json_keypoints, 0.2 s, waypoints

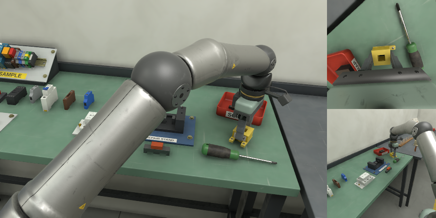R 548 -421 33, 0 0 -100, -89 45 0, 47. Camera -161 -262 535, 84 9 -54, 14 -99 4
{"arm": {"points": [548.1, -421.1, 152.9, 577.9, -436.2, 32.9, 518.1, -405.7, 33.0]}}

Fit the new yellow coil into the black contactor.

{"arm": {"points": [551.0, -394.6, 181.9, 577.1, -406.1, 61.9, 524.8, -383.1, 61.9]}}
